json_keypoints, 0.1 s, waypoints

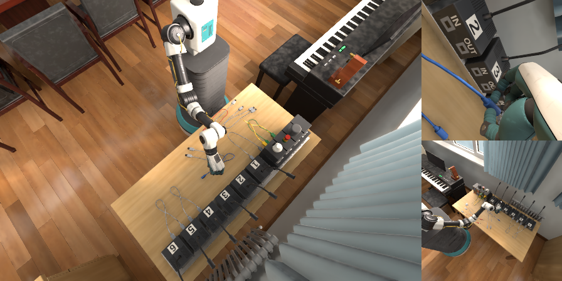R 621 -472 125, 5 -48 -87, 100 8 1, 1, tips 18 35 106, 19 57 108, 7 45 63, -10 42 56, -22 42 51. Base. Camera 772 -629 1199, -25 24 -94, 69 73 0
{"arm": {"points": [615.1, -414.3, 229.8, 610.0, -473.0, 124.7, 631.4, -471.3, 124.9], "thumb": [18.2, 34.6, 105.8], "index": [19.3, 57.4, 107.6], "middle": [6.7, 44.7, 62.8], "ring": [-10.0, 42.5, 55.7], "little": [-21.9, 41.8, 50.8]}, "base": [0.0, 0.0, 0.000]}

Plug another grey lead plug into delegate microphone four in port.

{"arm": {"points": [604.3, -380.8, 283.3, 600.6, -447.1, 182.8, 620.5, -445.3, 182.9], "thumb": [18.7, 44.1, 101.3], "index": [20.2, 48.9, 102.6], "middle": [6.7, 43.4, 64.4], "ring": [-10.1, 41.8, 56.4], "little": [-21.0, 40.5, 52.0]}, "base": [-0.2, 0.1, 0.000]}
